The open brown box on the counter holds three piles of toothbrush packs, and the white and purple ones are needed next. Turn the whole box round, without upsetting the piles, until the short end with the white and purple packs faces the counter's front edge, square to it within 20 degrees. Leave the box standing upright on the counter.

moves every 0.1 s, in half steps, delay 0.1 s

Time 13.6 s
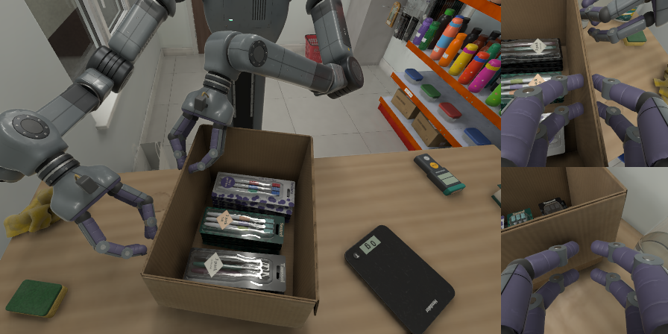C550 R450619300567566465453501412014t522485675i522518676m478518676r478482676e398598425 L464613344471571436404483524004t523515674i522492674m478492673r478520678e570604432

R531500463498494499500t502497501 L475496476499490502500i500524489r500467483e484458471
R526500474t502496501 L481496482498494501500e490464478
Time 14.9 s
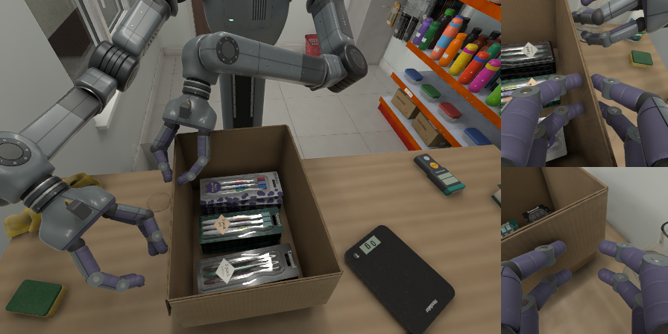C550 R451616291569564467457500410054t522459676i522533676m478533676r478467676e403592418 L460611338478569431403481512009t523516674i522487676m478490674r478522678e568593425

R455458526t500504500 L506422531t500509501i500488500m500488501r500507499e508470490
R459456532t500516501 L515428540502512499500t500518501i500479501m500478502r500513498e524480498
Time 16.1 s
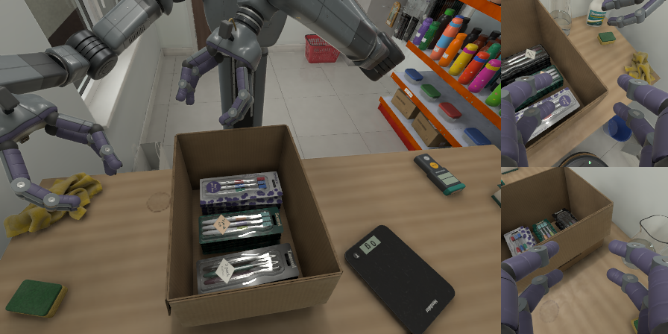C550 R432588315569565467456500410066t522457676i522542676m478542676r478458676e382592432 L476585365455569444413482546087t523554676i522447676m478447676r478553676e595588433

hold
hold
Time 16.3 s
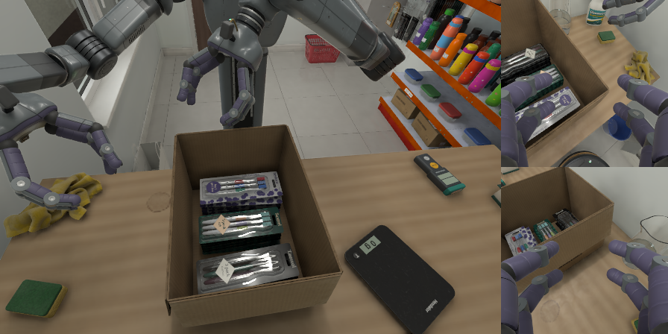C550 R432588315569565467457500410066t522457676i522542676m478542676r478458676e382591432 L477585364455570444413481547087t523554676i522447676m478447676r478553676e595588433

hold
hold
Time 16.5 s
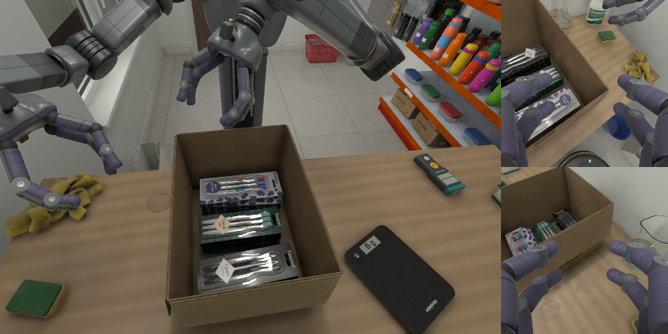C550 R432588315569565467457500410066t522457676i522542676m478542676r478458676e382591432 L477585364455570444413481546087t523554676i522447676m478447676r478553676e595588433

hold
hold
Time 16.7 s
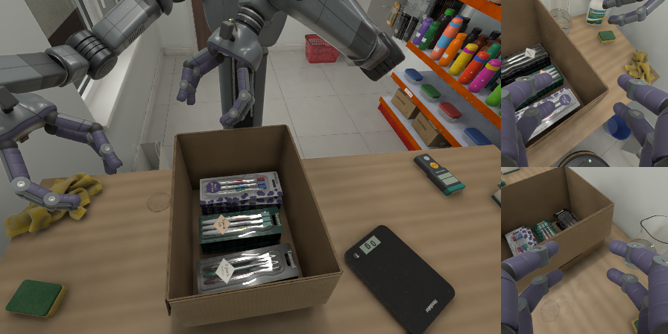C550 R432588315569565467457500410066t522457676i522542676m478542676r478458676e382591432 L477585365455570444413481546087t523554676i522447676m478447676r478553676e595588433

hold
hold
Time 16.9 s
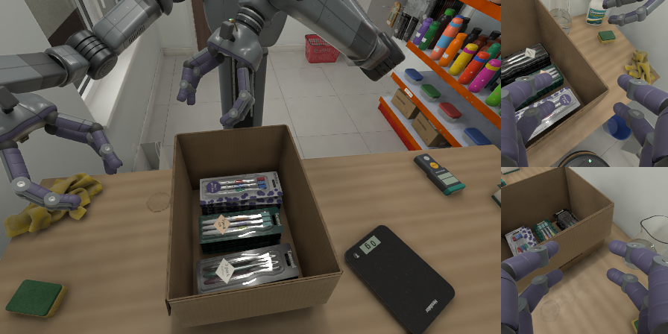C550 R432588315569565467457500410066t522457676i522542676m478542676r478458676e382591432 L477585364455570444413481546087t523554676i522447676m478447676r478553676e595588433

hold
hold
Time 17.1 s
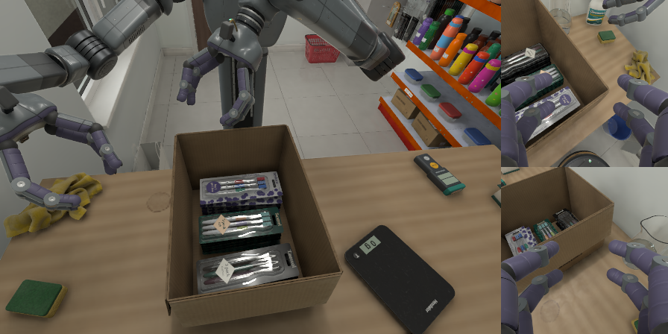C550 R432588315569565467457500410066t522457676i522542676m478542676r478458676e382591432 L477585364455570444413481546087t523554676i522447676m478447676r478553676e595588433

done
